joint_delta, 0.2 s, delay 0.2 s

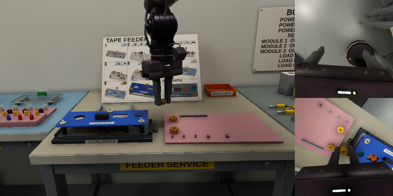R joints 71 52 -109 109 -60 -22 -19, 360 -212 97, 0 0 -100, 30 95 0, 24. L joints 74 58 -94 84 -72 -7 115, 485 354 158, 0 0 -100, 0 -100 0, 110. Torso joints 945. Base. Camera -14 278 307, 63 -71 -31, -76 -65 -4

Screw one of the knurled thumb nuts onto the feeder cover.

R566315484369467585135476 L499501500501501499500500 T501 B500500500
